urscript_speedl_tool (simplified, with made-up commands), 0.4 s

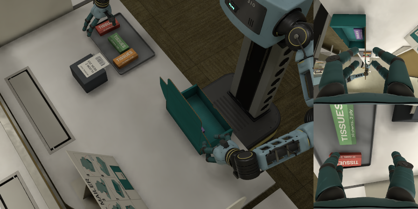R -277 1471 1219, -19 98 -7, -78 -20 -60, 112, tips 18 -66 131, 19 66 131, -19 66 131, -19 -67 131. L 171 1350 590, -36 71 61, -85 1 -52, 30, tips 19 23 131, 19 -23 131, -19 -24 131, -19 23 131. Base. Camera 2316, -1 87 49, 100 2 0

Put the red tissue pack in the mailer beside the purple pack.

right: speedl(in_tool([-0.049, 0.004, 0.053, -0.01, 0.00, 0.11]), a=5)
right: rq_move(0)
right: set_thumb([0.000, 0.000, 0.000])
right: set_index([0.000, 0.000, 0.000])
right: set_middle([0.000, 0.000, 0.000])
right: set_ring([0.000, 0.000, 0.000])
left: speedl(in_tool([-0.001, 0.000, 0.001, 0.00, 0.00, 0.00]), a=5)
left: rq_move(187)
left: set_thumb([0.000, 0.000, 0.000])
left: set_index([0.000, 0.000, 0.000])
left: set_middle([0.000, 0.000, 0.000])
left: set_ring([0.000, 0.000, 0.000])
set_base([0.000, 0.000, 0.000])
